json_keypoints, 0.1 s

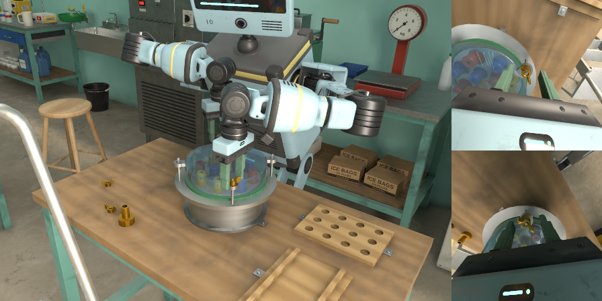R 326 61 1026, 0 1 -100, -87 49 1, 51. L 517 249 1025, 1 -1 -100, 100 3 1, 51. Base. Camera 1212 763 1522, -71 -55 -43, -62 79 1
{"right": {"points": [325.9, 60.5, 1146.1, 356.6, 44.0, 1025.9, 294.5, 78.4, 1026.3]}, "left": {"points": [515.6, 250.5, 1145.0, 551.9, 250.5, 1025.3, 481.1, 248.2, 1024.8]}, "base": [0.0, 0.0, 0.000]}

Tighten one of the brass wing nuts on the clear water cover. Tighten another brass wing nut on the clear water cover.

{"right": {"points": [326.2, 60.8, 1146.1, 361.0, 60.0, 1025.9, 290.1, 62.5, 1026.3]}, "left": {"points": [515.5, 251.0, 1145.0, 547.5, 266.5, 1025.1, 485.5, 232.3, 1025.0]}, "base": [0.0, 0.1, 0.000]}
